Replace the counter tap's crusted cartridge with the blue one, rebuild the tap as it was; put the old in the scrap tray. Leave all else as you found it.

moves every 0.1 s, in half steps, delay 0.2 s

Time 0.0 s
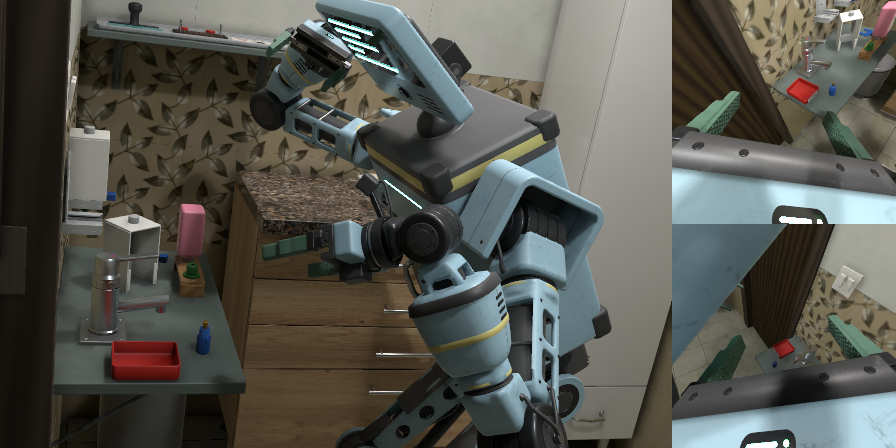C517 R485539621462533414411463525110e474572715 L496594520418544535554542573110e583634488

hold
B505500500
B518500500
B533500500
B546500499
B552500499
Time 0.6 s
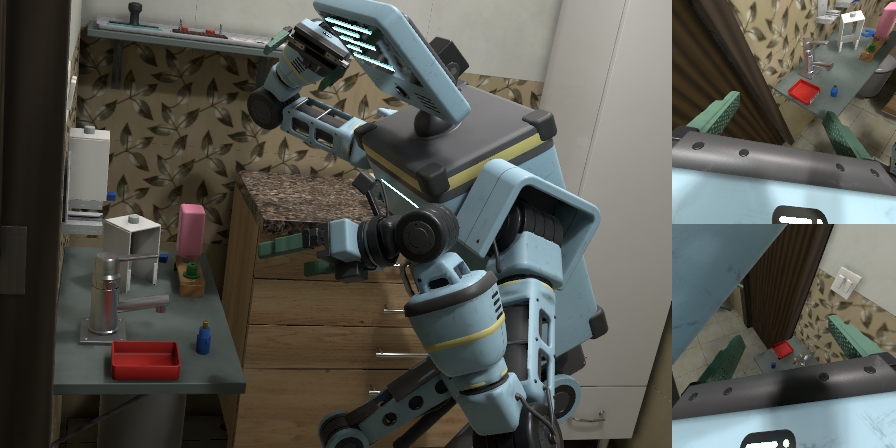C517 R483539620462533413411462525110e472572714 L493594519417544535554543573110e580634487

B550500500
B540500500
B525500500
hold
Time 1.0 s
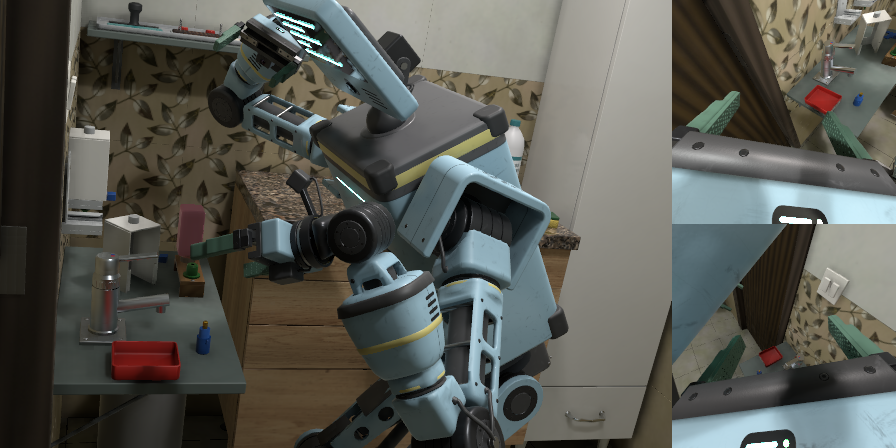C517 R460539612462533414411463525110e452572708 L471595511418544535554542573110e560634480

hold
hold
hold
hold
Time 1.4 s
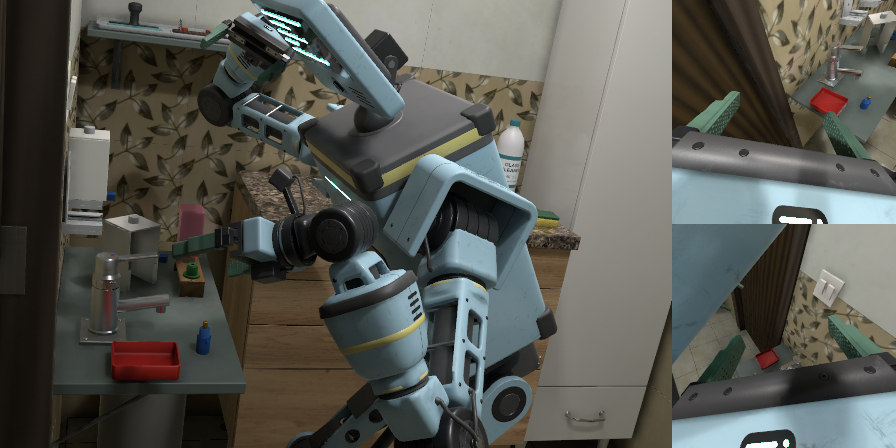C517 R458539611462533414411463525110e446572705 L468594511418544536554542573110e554634478

hold
hold
hold
hold
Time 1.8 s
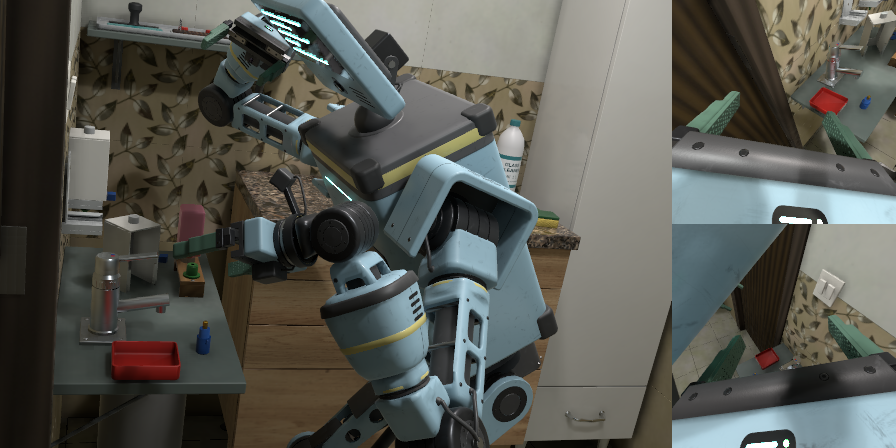C517 R457539611462533414411463525110e446572706 L468595510418544535554542573110e555634478

R495508497502502500460
R491516493504506499460
R482532489506514497461
R471548483507520495500
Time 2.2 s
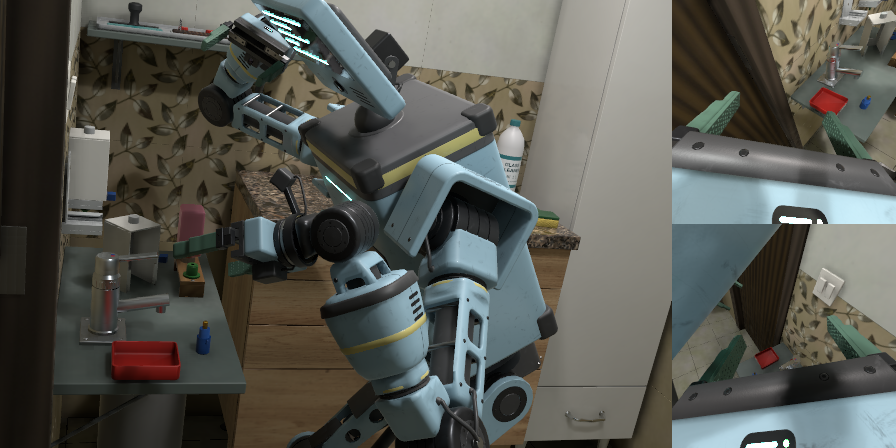C517 R457540611461534414411463526100e446572706 L468594510418544535554542573110e554634478

R460566476511526492500
R453582472514532489500
R448592468516538487500
R446596467513540484500
